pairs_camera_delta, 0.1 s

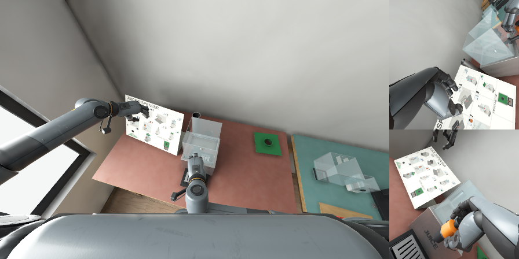R 4 179 650, 12 28 95, -11 -95 29, 43, tips 16 15 124, 26 75 124, 6 74 125, -13 42 57. L -267 -61 676, 7 28 96, -87 49 -8, 30, tips 16 -23 123, 26 -70 125, 6 -70 125, -13 -40 66. Base. Head 0 55. Camera 842, 0 -58 -82

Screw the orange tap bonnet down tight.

R: position x=+0 y=+1 z=+0 rotation rx=+0.0 ry=-15.4 rz=-21.0 grip=+2 thumb thumb_x=+0 thumb_y=+0 thumb_z=+0 index index_x=+0 index_y=+2 index_z=+0 middle middle_x=+0 middle_y=+3 middle_z=+0 ring ring_x=+0 ring_y=-1 ring_z=+5 | L: position x=+0 y=+0 z=+1 rotation rx=+0.0 ry=+0.0 rz=+0.0 grip=+1 thumb thumb_x=+0 thumb_y=+0 thumb_z=+0 index index_x=+0 index_y=+0 index_z=+0 ring ring_x=+0 ring_y=-1 ring_z=-1 | base forward=+0 left=+0 turn_left=+0.0
